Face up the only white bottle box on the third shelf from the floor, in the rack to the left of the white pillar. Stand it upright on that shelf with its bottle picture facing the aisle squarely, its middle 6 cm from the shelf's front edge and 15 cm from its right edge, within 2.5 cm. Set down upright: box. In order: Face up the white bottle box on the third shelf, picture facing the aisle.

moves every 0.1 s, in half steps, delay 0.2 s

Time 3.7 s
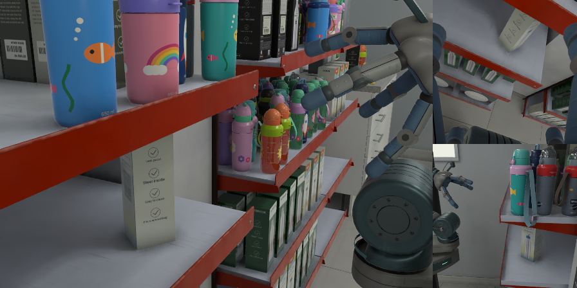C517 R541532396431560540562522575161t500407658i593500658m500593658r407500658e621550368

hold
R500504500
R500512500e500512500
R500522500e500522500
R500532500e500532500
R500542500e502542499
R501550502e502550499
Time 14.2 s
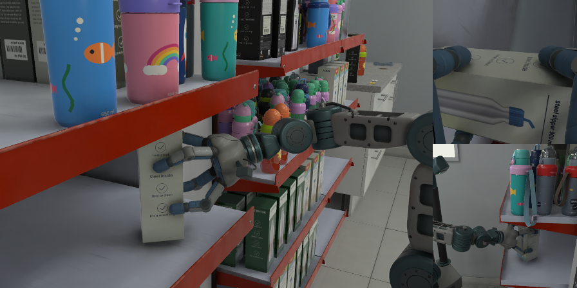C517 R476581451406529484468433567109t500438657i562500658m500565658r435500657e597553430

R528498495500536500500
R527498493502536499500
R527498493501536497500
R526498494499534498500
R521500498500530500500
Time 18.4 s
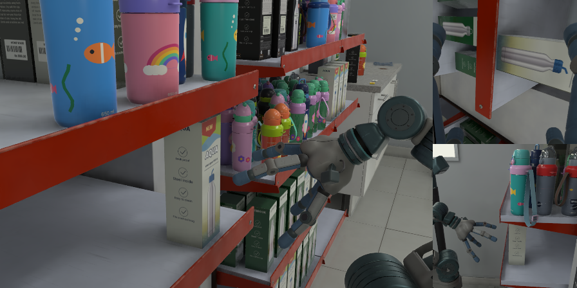C517 R524583438425562525481445581161t500407657i593500658m500594657r406500657e628585410

done
